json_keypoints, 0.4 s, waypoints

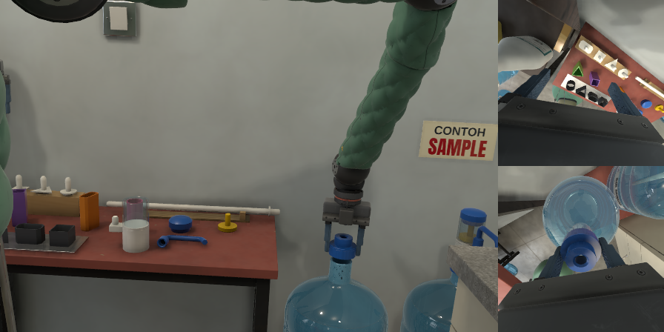R 375 -861 766, 0 0 -100, -50 -87 0, 64. L 739 -14 1058, 0 0 -100, 0 -100 0, 110. Camera -591 -287 1238, 92 -30 -24, -30 -95 5
{"right": {"points": [375.1, -860.9, 885.7, 396.0, -824.0, 765.8, 353.8, -897.1, 765.7]}, "left": {"points": [739.6, -14.3, 1178.3, 739.4, -79.0, 1058.1, 739.3, 51.0, 1058.4]}}

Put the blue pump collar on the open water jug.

{"right": {"points": [374.7, -860.2, 858.5, 394.4, -825.2, 738.5, 354.4, -894.6, 738.5]}, "left": {"points": [739.6, -14.4, 1178.1, 739.5, -79.3, 1058.1, 739.4, 50.7, 1058.2]}}
